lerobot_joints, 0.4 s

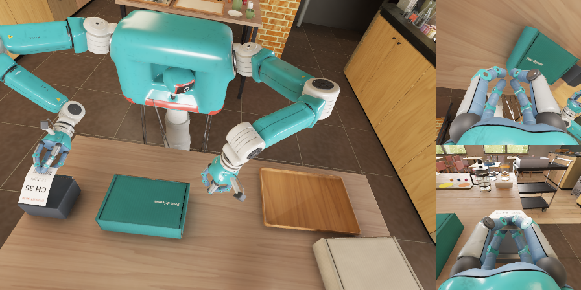R joints 79 73 -118 133 -25 -79 -97, 488 -312 995, 98 0 -21, -14 -70 -70, 0, tips 0 -6 122, 6 0 123, 0 6 122, -6 0 122. L joints 87 60 -77 94 -72 75 33, 495 198 1044, 1 -25 -97, 95 -30 9, 14, tips 0 13 123, 13 0 123, 0 -14 123, -13 0 123. Torso joints 477. Base. Camera 857 166 1636, -66 5 -75, -8 99 13
{"right_j1.pos": 78.9, "right_j2.pos": 73.0, "right_j3.pos": -117.9, "right_j4.pos": 133.2, "right_j5.pos": -24.9, "right_j6.pos": -78.5, "right_j7.pos": -97.2, "right_grip.pos": 0, "right_thumb_x.pos": 0.0, "right_thumb_y.pos": -6.0, "right_thumb_z.pos": 122.3, "right_index_x.pos": 6.0, "right_index_y.pos": 0.0, "right_index_z.pos": 122.8, "right_middle_x.pos": 0.0, "right_middle_y.pos": 5.9, "right_middle_z.pos": 122.3, "right_ring_x.pos": -6.2, "right_ring_y.pos": 0.0, "right_ring_z.pos": 122.2, "left_j1.pos": 87.1, "left_j2.pos": 60.0, "left_j3.pos": -76.8, "left_j4.pos": 94.3, "left_j5.pos": -72.4, "left_j6.pos": 75.4, "left_j7.pos": 32.8, "left_grip.pos": 11, "left_thumb_x.pos": 0.0, "left_thumb_y.pos": 13.5, "left_thumb_z.pos": 123.3, "left_index_x.pos": 13.5, "left_index_y.pos": 0.0, "left_index_z.pos": 122.9, "left_middle_x.pos": 0.0, "left_middle_y.pos": -14.0, "left_middle_z.pos": 123.2, "left_ring_x.pos": -13.2, "left_ring_y.pos": 0.0, "left_ring_z.pos": 123.1, "t1.pos": 477.3, "forward.pos": 0.0, "left.pos": 0.0, "turn_left.pos": 0.0}

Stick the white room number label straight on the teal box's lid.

{"right_j1.pos": 86.0, "right_j2.pos": 77.1, "right_j3.pos": -115.2, "right_j4.pos": 134.6, "right_j5.pos": -16.4, "right_j6.pos": -72.6, "right_j7.pos": -101.0, "right_grip.pos": 0, "right_thumb_x.pos": 0.0, "right_thumb_y.pos": 10.4, "right_thumb_z.pos": 111.1, "right_index_x.pos": -19.2, "right_index_y.pos": 0.0, "right_index_z.pos": 103.4, "right_middle_x.pos": 1.0, "right_middle_y.pos": -17.1, "right_middle_z.pos": 105.3, "right_ring_x.pos": 16.4, "right_ring_y.pos": 0.0, "right_ring_z.pos": 105.6, "left_j1.pos": 87.1, "left_j2.pos": 60.0, "left_j3.pos": -76.8, "left_j4.pos": 94.3, "left_j5.pos": -72.5, "left_j6.pos": 75.4, "left_j7.pos": 32.8, "left_grip.pos": 11, "left_thumb_x.pos": 0.0, "left_thumb_y.pos": 13.1, "left_thumb_z.pos": 123.4, "left_index_x.pos": 13.8, "left_index_y.pos": 0.0, "left_index_z.pos": 123.1, "left_middle_x.pos": 0.0, "left_middle_y.pos": -13.4, "left_middle_z.pos": 123.3, "left_ring_x.pos": -13.7, "left_ring_y.pos": 0.0, "left_ring_z.pos": 122.7, "t1.pos": 477.3, "forward.pos": 0.0, "left.pos": 0.0, "turn_left.pos": 0.0}
